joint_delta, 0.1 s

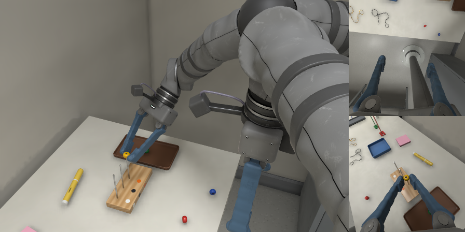R joints 106 -16 141 91 95 80 25, 668 -233 109, 51 49 -70, 70 -71 1, 16. L joints 113 25 -96 112 -102 104 -149, 414 38 305, 0 0 -100, -37 -93 0, 124. Camera 520 381 724, 4 -79 -62, -100 -5 0

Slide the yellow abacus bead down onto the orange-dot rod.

R494504505495504494497493
